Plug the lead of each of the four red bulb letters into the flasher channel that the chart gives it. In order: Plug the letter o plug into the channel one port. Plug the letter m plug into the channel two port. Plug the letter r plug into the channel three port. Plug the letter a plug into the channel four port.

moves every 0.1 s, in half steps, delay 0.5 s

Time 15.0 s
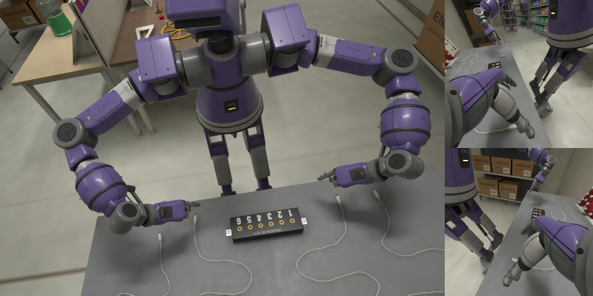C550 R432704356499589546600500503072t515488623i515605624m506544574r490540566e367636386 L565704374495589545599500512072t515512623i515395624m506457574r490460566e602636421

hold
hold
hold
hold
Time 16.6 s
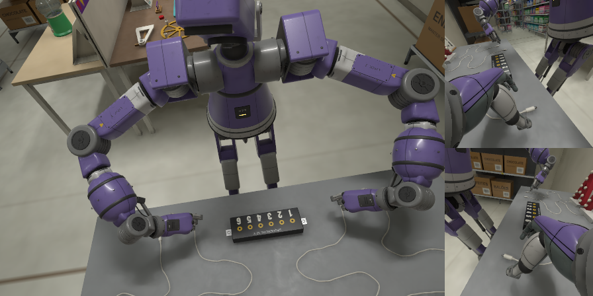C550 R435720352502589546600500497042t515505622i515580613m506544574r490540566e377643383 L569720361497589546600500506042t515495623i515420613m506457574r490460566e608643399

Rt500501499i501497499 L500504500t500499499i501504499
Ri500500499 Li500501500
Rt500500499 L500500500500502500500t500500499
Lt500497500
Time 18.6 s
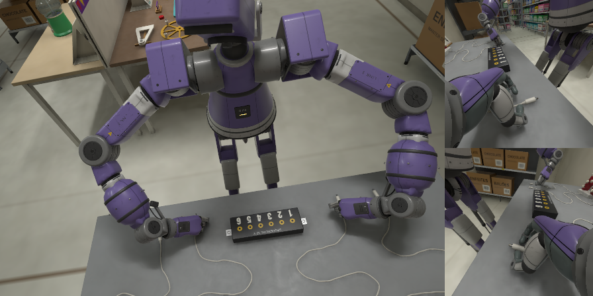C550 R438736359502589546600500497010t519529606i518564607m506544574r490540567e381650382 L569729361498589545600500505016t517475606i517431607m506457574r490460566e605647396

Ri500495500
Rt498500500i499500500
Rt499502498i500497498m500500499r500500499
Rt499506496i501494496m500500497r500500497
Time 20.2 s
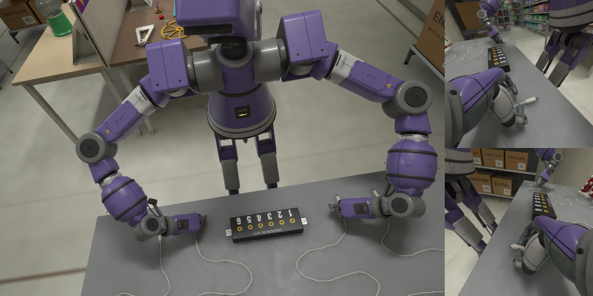C550 R438732359501589546600500497001t518534606i519556608m506544567r490541559e379648383 L569729361498589545600500505016t517475606i517431607m506457574r490460566e605647396

R504476498488498498500
R512452494476498495500
R526442489468496495500
R540444487466496493500
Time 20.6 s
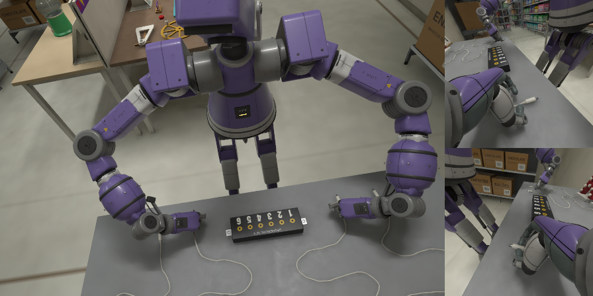C550 R438729359501589546600500497001t518534606i519556608m506544564r490542557e378646384 L569729361498589545600500505016t517475606i517431607m506457574r490460566e605647396

R552452486464494493500
R558462486464494493500t501503498r500501499
R566470486464494493500
R568474486464496493500t500503498e504498488
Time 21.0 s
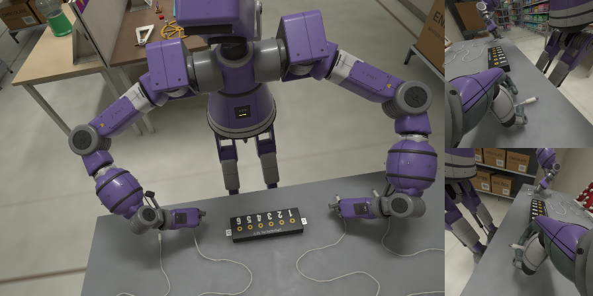C550 R440722358503595532600497499001t518534606i519556608m506545564r490542557e374641388 L569729361498589545600500505016t517475606i517431607m506457574r490460566e605647396

R570480488462496493500m500500499e509502484
R570484488462494491500e511510482
R572488490464494491500t500504498i501495497
R572492490464494493500t500505498i501494497
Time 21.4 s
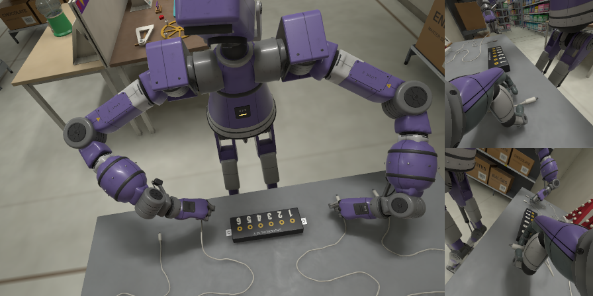C550 R452713354507599507600493505001t519534606i519556608m506545564r490543556e373639389 L569729361498589545600500505016t517475606i517431607m506457574r490460566e605647396

R572492492464494493500t500504498i501495497
R572494492462496493500t500505498i501494497
R572498494462496493500t500506497
R572500492462494493500t501507497i502493496
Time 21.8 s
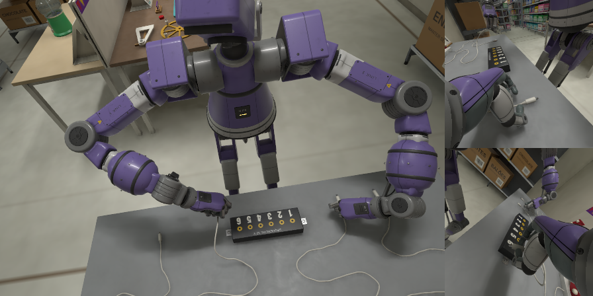C550 R466710351512598484599489510001t518534606i519556608m506545563r490543556e375639386 L569729361498589545600500505016t517475606i517431607m506457574r490460566e605647396

R572500492462494493500t501508496i502492495
R572502494462496493500
R572504496462496493500t501509496i501491495
R574508496462496493500
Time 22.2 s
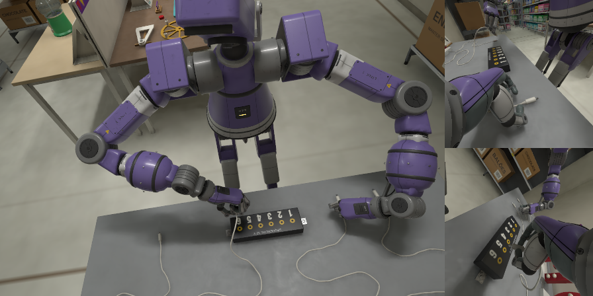C550 R484708348519588457598488518001t518534606i519556607m506545563r490543556e382651381 L569729361498589545600500505016t517475606i517431607m506457574r490460566e605647396

R572512496462496493500
R570514498462494493500
R572516502464494495500
R572520504470496495500
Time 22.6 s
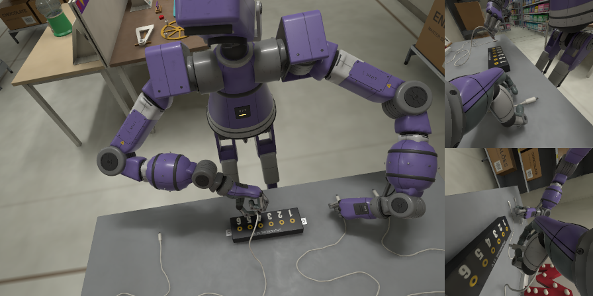C550 R497708346525575439596488524001t518534606i520556607m506545563r490543556e389662381 L569729361498589545600500505016t517475606i517431607m506457574r490460566e605647396

R560526506482498497500
R540528505492500500500
R520520505t501508496i501492496
R506508502t501505498i500495498r500501499
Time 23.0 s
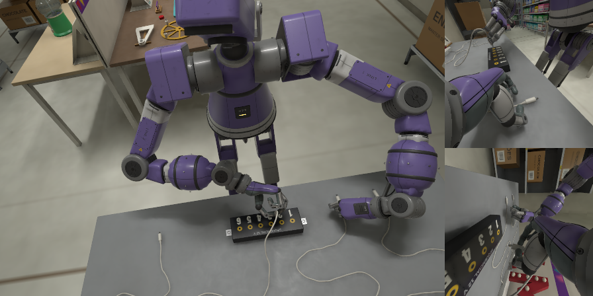C550 R513709345531555423595489531001t518534606i520556607m506545563r490543556e401678386 L569729361498589545600500505016t517475606i517431607m506457574r490460566e605647396

Rt501504498i500496498
R500500500r500500501
Rr500499501
R500506500498500502500m500500501
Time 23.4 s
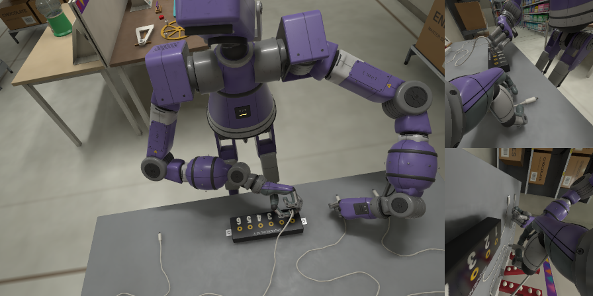C550 R524714346533546417594491533001t518534606i520556607m506545563r490543556e413687391 L569729361498589545600500505016t517475606i517431607m506457574r490460566e605647396

R502518500494500506500
R502526500492500508500
R502526500494500504500
R500520500
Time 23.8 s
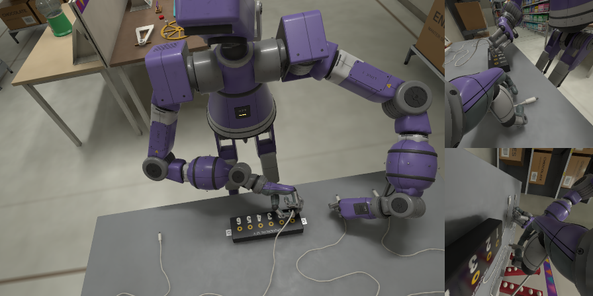C550 R525714346533546417594491533001t519534606i519556608m506545563r490543556e414688392 L569729361498589545600500505016t517475606i517431607m506457574r490460566e605647396

R500516500
R500512502
R500510500
R500508500
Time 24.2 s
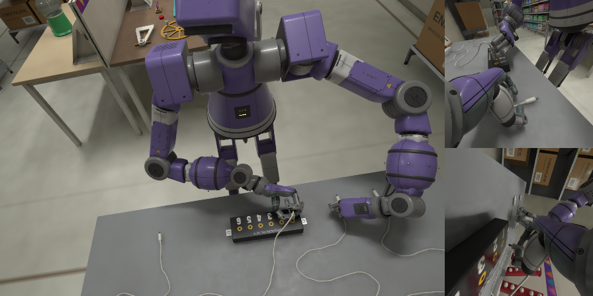C550 R525718346531543416594496533001t519534606i519556608m506545564r490543556e415689393 L569729361498589545600500505016t517475606i517431607m506457574r490460566e605647396

R500506500i501494497
Rt501506498i501493497m500500499
Ri501492496
Rt501508497r500501499
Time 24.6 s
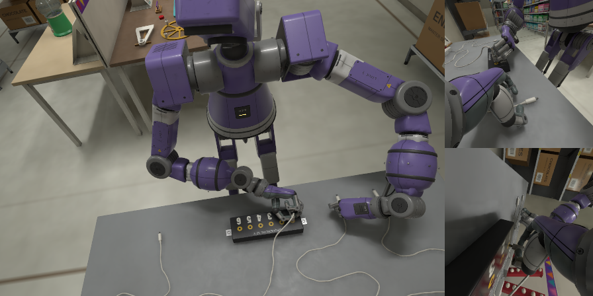C550 R525721346532543415594496533001t519534606i519556608m506545564r490543556e416690396 L569729361498589545600500505016t517475606i517431607m506457574r490460566e605647396

Rt502509496i502491495
R498508500t502515492i503486491m500500501r500500501
R496516500t503519489i504483488r500500501
R494520502
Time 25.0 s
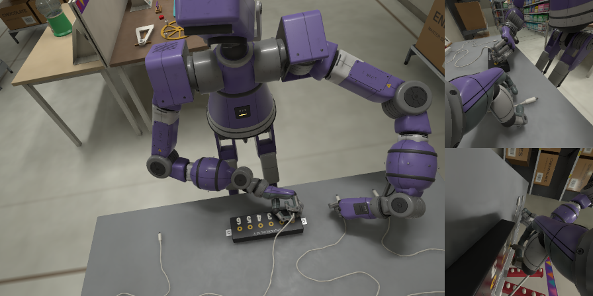C550 R525721346532543415594496533001t518534606i519556608m506545563r490543556e416690396 L569729361498589545600500505016t517475606i517431607m506457574r490460566e605647396

R494522502i504482488m500500499r500500499
R494522500
R492524500
hold
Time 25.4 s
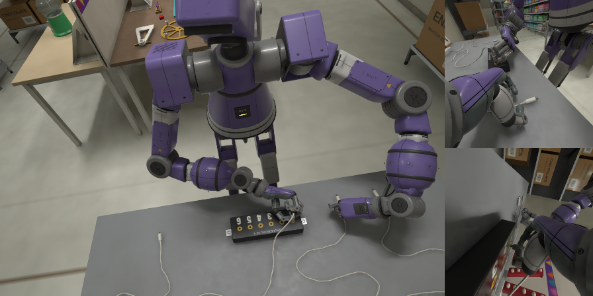C550 R525722346532542415594496533000t517535606i519556608m506545564r490543557e416690396 L569729361498589545600500505016t517475606i517431607m506457574r490460566e605647396

hold
R494512500
R496506500
R498500500
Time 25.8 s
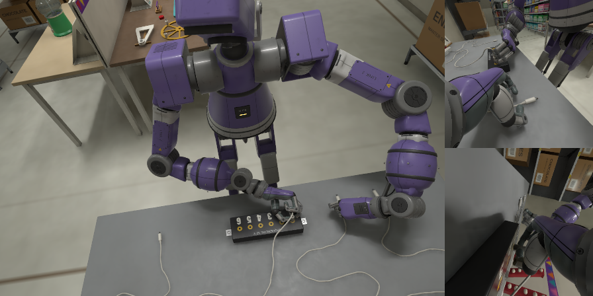C550 R524724347532542415594495533000t516535606i519556608m506545563r490543556e416691398 L569729361498589545600500505016t517475606i517431607m506457574r490460566e605647396

R500496500
R500496500
hold
Rt504517491i504483489m500501500
Rt503518489i504482487
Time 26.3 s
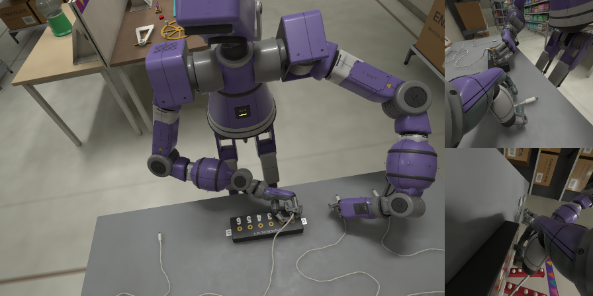C550 R524724347532543415594495533000t517535606i519556608m506545563r490543556e416691397 L569729361498589545600500505016t517475606i517431607m506457574r490460566e605647396

Rt503518490i504483488
R500502500t502514493i503487491m500501498r500501498 L498506512
R500506500t502509496i502491494 L495512526500498500500
Rt501504499i501495498m500500499r500500499 L495520534
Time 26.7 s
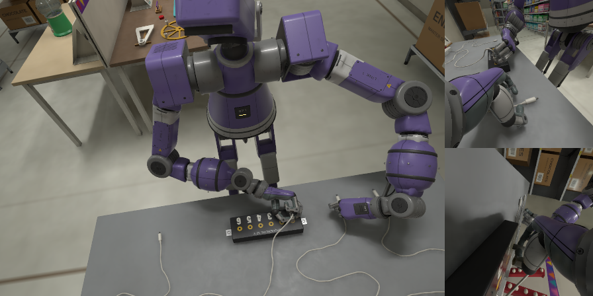C550 R524723346532543415594496533000t518535606i519556608m506545563r490543556e416691397 L569729361498589545600500505016t517475606i517431607m506457574r490460566e605647396

R498504502t501500500i500500501m500499501r500499501 L495528532
R498502500t501499500i500501500m500499502 L495528524
Rt501499499i500502499 L498524512t500499500i500501500
Rt500497500i500502499r500500501 L500518504t500495500i500505500
